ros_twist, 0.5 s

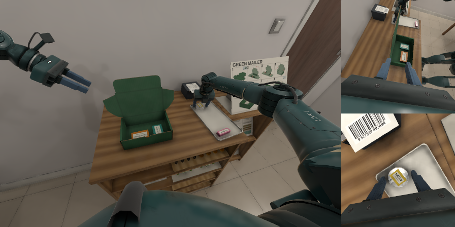R 645 -361 25, 25 -6 -97, -25 -97 0, 68. L 571 178 279, 1 -72 -70, -100 -1 0, 39. Base. Head -15 42. Camera 110 -22 499, 72 -19 -67, -26 -97 0

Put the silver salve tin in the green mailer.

right_twist: {linear: {x: 0.000, y: 0.000, z: -0.008}, angular: {x: 0.00, y: -0.01, z: 0.00}}
right_gripper: {position: 0.057}
left_twist: {linear: {x: 0.000, y: 0.000, z: 0.000}, angular: {x: 0.00, y: 0.00, z: 0.00}}
left_gripper: {position: 0.039}
cmd_vel: {linear: {x: 0.000, y: 0.000}, angular: {z: 0.000}}
head: {pan: 0.00, tilt: 0.00}
